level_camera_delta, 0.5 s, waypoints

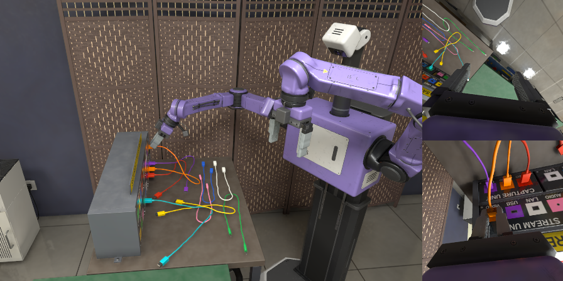R -251 672 1267, -59 81 -7, 11 0 -99, 20. L 219 410 779, -1 100 0, 59 0 -81, 94. Camera 821, 1 46 89, 100 -1 0

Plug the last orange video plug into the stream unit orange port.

R495500499499500506480 L502500500500500500500
